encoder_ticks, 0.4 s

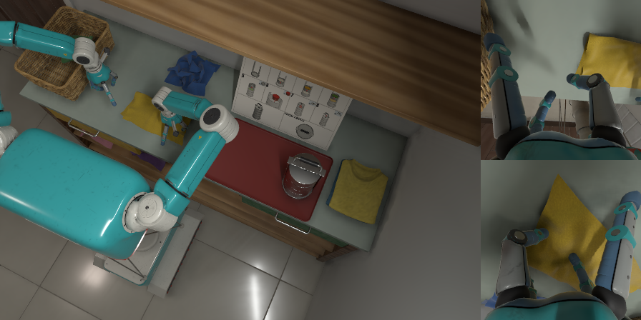R joints 98 35 -102 101 95 -62 -3, 425 -82 13, 1 0 -100, 8 100 0, 47, tips 0 -33 123, 94 0 110, 0 27 123, -90 0 113. L joints 119 57 -116 111 -66 59 23, 430 198 122, 0 0 -100, 77 -64 0, 28, tips 0 21 123, 92 0 112, 0 -21 123, -97 0 108. Torso joints 381. Base. Camera -44 -583 1330, 31 14 -94, 40 -92 0
3161,2449,893,3193,3125,1339,2009,47,0,-33,123,94,0,110,0,27,123,-90,0,113,3397,2694,725,3314,1292,2721,2309,28,0,21,123,92,0,112,0,-21,123,-97,0,108,381,0,0,2048

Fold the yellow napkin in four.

3158,2455,891,3198,3122,1341,2008,0,0,-9,113,91,0,112,0,-5,105,-91,0,113,3397,2695,725,3314,1292,2721,2309,28,0,21,123,96,0,108,0,-21,123,-97,0,108,381,0,0,2048
